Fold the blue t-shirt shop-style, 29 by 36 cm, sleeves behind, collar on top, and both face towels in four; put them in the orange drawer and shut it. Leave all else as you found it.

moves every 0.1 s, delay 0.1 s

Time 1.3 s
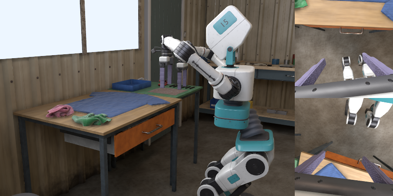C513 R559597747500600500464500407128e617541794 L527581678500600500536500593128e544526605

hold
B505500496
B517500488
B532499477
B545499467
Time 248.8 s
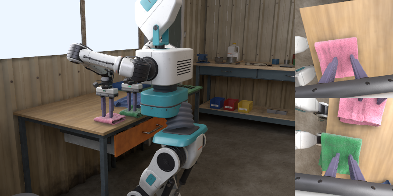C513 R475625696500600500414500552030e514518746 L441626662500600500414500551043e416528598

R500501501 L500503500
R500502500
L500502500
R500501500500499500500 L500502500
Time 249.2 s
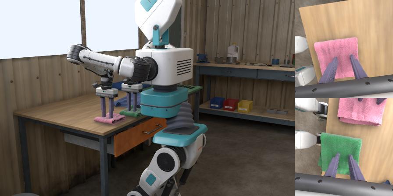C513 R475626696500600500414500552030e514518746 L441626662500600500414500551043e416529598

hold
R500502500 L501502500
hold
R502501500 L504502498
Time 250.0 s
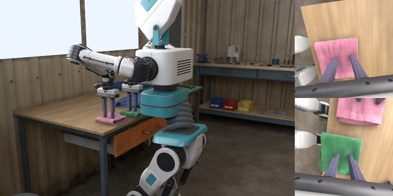C513 R476626695499600500414500551030e514518746 L443627661500600500414500551043e416528597

R504502497 L509503495
R504502497500500499500 L509503494
R504501497 L509503494
R504501497 L509503494
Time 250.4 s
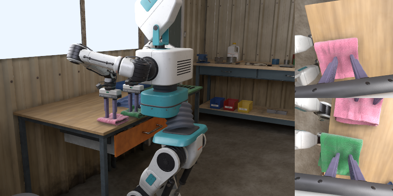C513 R477627694500600500414500551030e514518746 L447627659500600500414500551043e416528597

R504502497 L509503494
R505502497 L509503494
R505502497 L509503494
R504502498 L510503494
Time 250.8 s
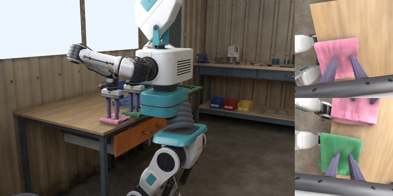C513 R479627693500600500414500551030e514518746 L450627657500600500414500551043e416528597

R504502498 L510503494
R504502498 L510503494
R505502497 L510503494500501500500
R504502497 L510503494
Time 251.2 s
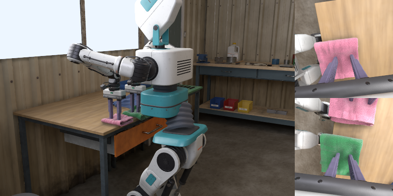C513 R480627692499600501413498550030e514518745 L453627655501600500413501550043e416528598

R503502498 L510503494
R502502499 L507503495
L504503497
R501503500
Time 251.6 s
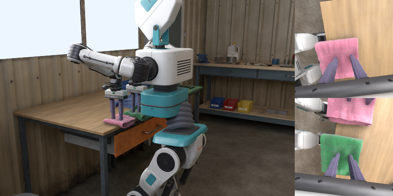C513 R482627691498600501413497549030e514518745 L456627654502600499413502549043e416528598

hold
hold
R501484500498503496500 L502485498501504503500
R501468502498503494508 L502469497502505504500
R500469512499498495500 L500471495502509504500
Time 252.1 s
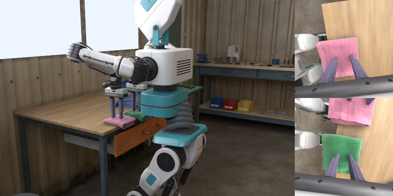C513 R482620691499600501413498549030e517514746 L456621653502600499414502550043e417524596

R500479522498493495515 L499480493502514504500
R501485527497490495500 L497485493503516504500
R502485526497488496521 L495485494503514503500
R502485524499487498500 L496485493502512502500
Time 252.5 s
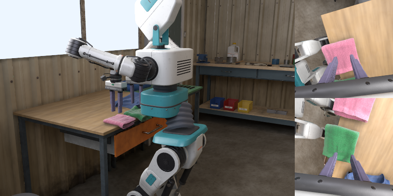C513 R483612702502600500406502534052e529514751 L455613650500600501424499565043e417521590

R502485524500487499508e524500507 L496486493501512501500
R502485525500486499500e523500506 L496487493500512501500
R502486526500485499507e522502506 L496487493500511500500
R504493526500485500500 L497490494499510500500
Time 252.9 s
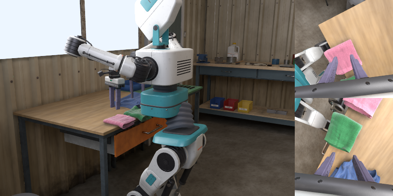C513 R483605713503600500401503513067e540515754 L453607647499600502437498578043e417518584

R506500527501484500507 L498495495499508500500
R508502528501484500500 L498497496500507500500
R508502527500484500507 L498496496500507500500
R508502527501483499500 L498496495500508500500
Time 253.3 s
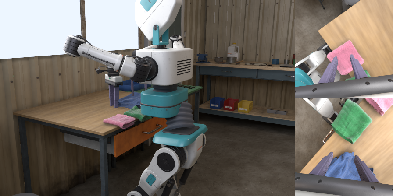C513 R487605725502600500401502489081e551521758 L452604645499600502447498585043e417518580

R507502528501483499507 L498497496500508500500
R507502527500484500500 L498497496500507500500e502497495
R507502527500484500508e519520504 L498496495500507500500
R507502528501483500500 L498496495500508500500
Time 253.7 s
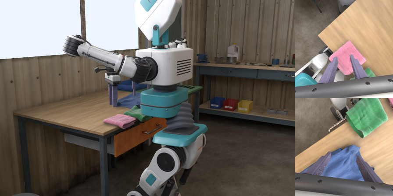C513 R490606737502600501407502464096e559527759 L451603643499600502457498590043e418518577

R508502527501484500507 L498497495500508500500
R507502527501484500500 L498497495499507500500
R507502527500484500507 L498496496499507500500
R507502527500483500500 L497496496500507500500
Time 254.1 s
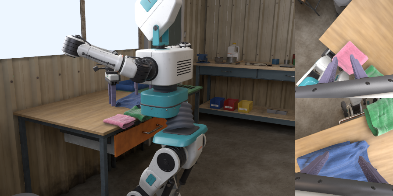C513 R493607749502600501418502442110e566532759 L451601641500600501468499595043e418518574

R507502527501483500507 L498496495500507500500
R507502527501484500500 L498496495500508500500
R507502528501484500507 L498497496500508500500
R508502528500484500500 L498497495500507500500
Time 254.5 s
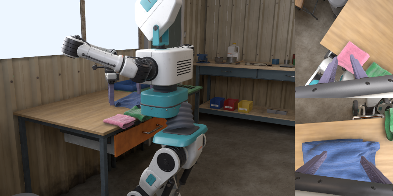C513 R496608761501600502435502424124e571535759 L450600639500600502480498598043e418519571

R507502525500485500500 L499497495500507500500
R504501515501490500500
R501500505
L499500500
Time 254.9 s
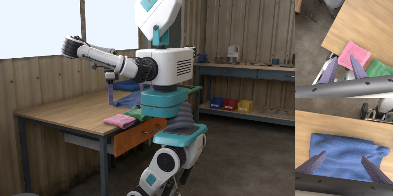C513 R498609768500600502448502415124e573537759 L449599638500600502486498599043e418519569

hold
R500502500
R500510499
R500519499499500500500
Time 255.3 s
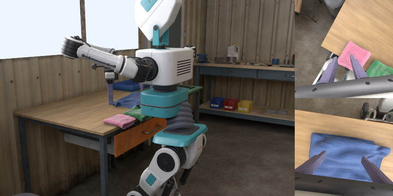C513 R498610768501600503448503415124e572537759 L449599638500600502486498599043e418519569

R500524499498500500500
R500524500
R499524499499499500500
R499522499
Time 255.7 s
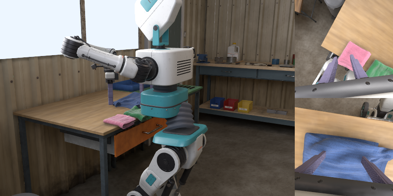C513 R498621768501600500448501415124e571539759 L449599638500600502486498599043e418519569

R500513500
R500504500500500501500
hold
hold
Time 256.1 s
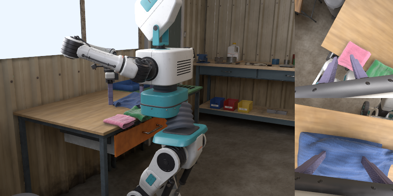C513 R498624768500600500448500414124e571540759 L449599638500600502486498599043e418519569

R500500500
R500501500
R500502500
R500503500
R500503500
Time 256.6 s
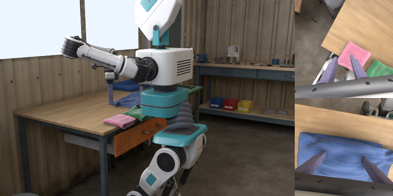C513 R498625768500600500448500414124e571540759 L449599638500600502486498599043e418519569

R500503500
R500503501
R500503501
hold
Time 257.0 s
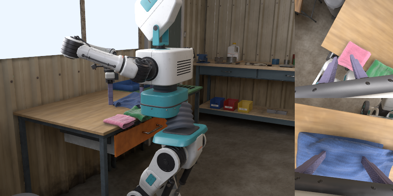C513 R498626768500600500448500414124e570540759 L449599638500600502486498599043e418519569

R501502500
R501502500499499500500
R500502500
R500502500500500500500
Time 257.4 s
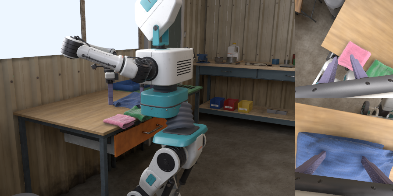C513 R498627768500600499449499414124e570540759 L449599638500600502486498599043e418519569

R502502499
R505502497
R508502496
R509502495
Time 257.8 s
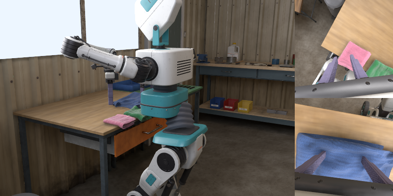C513 R500627767500600500449500414124e572541759 L449599638500600502486498599043e418519569

R509502494
R509502494
R510502495
R510503495
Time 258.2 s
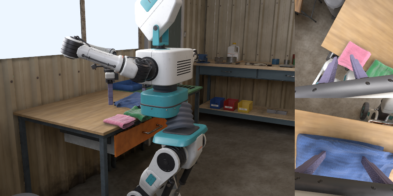C513 R503627765500600500449500414124e577542758 L449599638500600502486498599043e418519569

R510503494
R510502494
R510502495
R510503495
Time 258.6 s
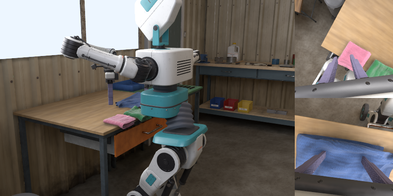C513 R507627762499600500449500414124e581544756 L449599638500600502486498599043e418519569

R510503494
R510503494
R511503494
R511503494
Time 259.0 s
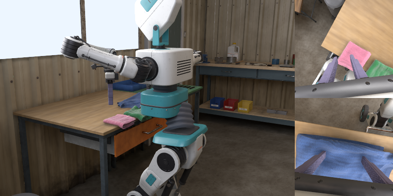C513 R511628760499600500449500414124e585546755 L449599638500600502486498599043e418519569

R510503494
R510503494
R511503494
R511503495
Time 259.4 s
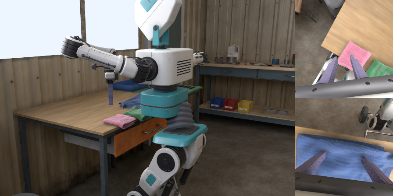C513 R514628758499600500449500414124e589547753 L449599638500600502486498599043e418519569

R511503495
R510503494
R510503494
R511503494
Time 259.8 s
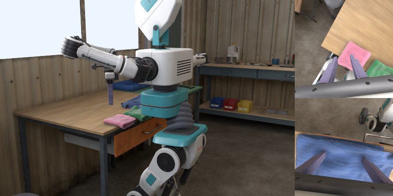C513 R518628756499600500449500414124e593549750 L449599638500600502486498599043e418519569

R511503494
R511503494
R509503495
hold
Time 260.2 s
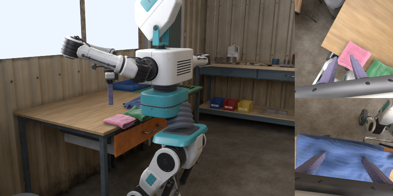C513 R522628754499600500449500414124e597550748 L449599638500600502486498599043e418519569

hold
R502503499
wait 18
R504503498
R506503497500499499500
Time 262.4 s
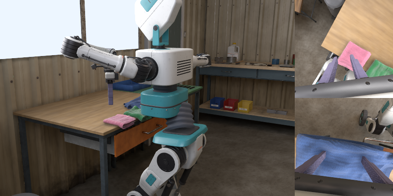C513 R522628753499600500449500414124e597551747 L449599638500600502486498599043e418519569

R506502497
R506502497499499499500
R506503496499498499500
R506503496
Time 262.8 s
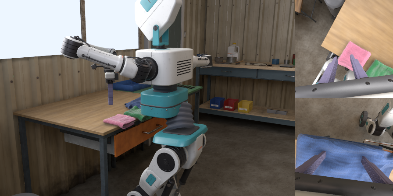C513 R524628752499600500451500413124e599551746 L449599638500600502486498599043e418519569

R506502496500499499500
R506502497500499499500
hold
hold
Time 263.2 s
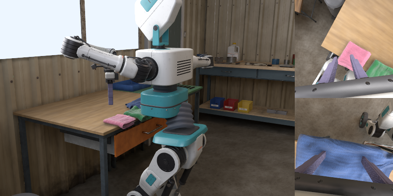C513 R526627751500600500452500412124e601552745 L449599638500600502486498599043e418519569

hold
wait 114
R502481499
R502461499500501499490
R501464498500507500500
